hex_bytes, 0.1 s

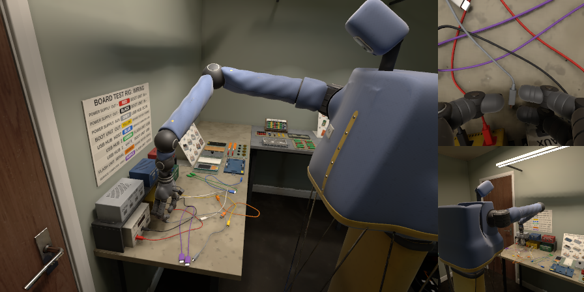R -200 694 837, 0 100 0, -42 0 -91, 16, tips 0 -20 159, 15 19 160, -15 18 160. Base. Camera 739, 2 38 92, 100 -5 0

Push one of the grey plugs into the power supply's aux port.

7EC81185B801801839E54800800800800800800800800800800800800
